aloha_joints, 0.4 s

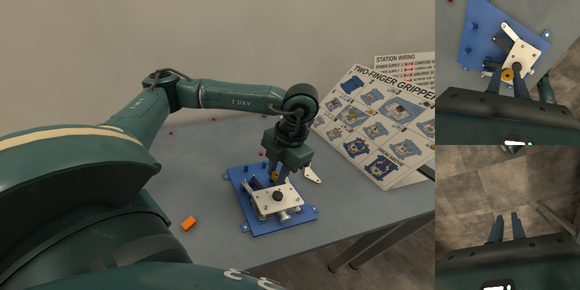R joints 92 84 -80 127 -83 100 -108, 329 -350 170, 0 -1 -100, 48 88 -1, 18. L joints 85 47 -83 113 -92 94 51, 417 178 114, 0 0 -100, -25 -97 0, 25. Torso joints 344. Base. Head 46 40. Camera 88 62 481, 53 55 -65, 72 -69 0
[1.486, 0.819, -1.456, 1.970, -1.603, 1.646, 0.896, 0.23, 1.613, 1.473, -1.397, 2.210, -1.440, 1.747, -1.891, 0.16, 0.344, 0.000, 0.000, 0.000, 0.809, 0.701]

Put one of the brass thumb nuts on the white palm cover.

[1.449, 0.595, -1.485, 1.826, -1.665, 1.611, 0.974, 0.13, 1.613, 1.472, -1.397, 2.211, -1.439, 1.747, -1.890, 0.16, 0.344, 0.000, 0.000, 0.000, 0.808, 0.701]
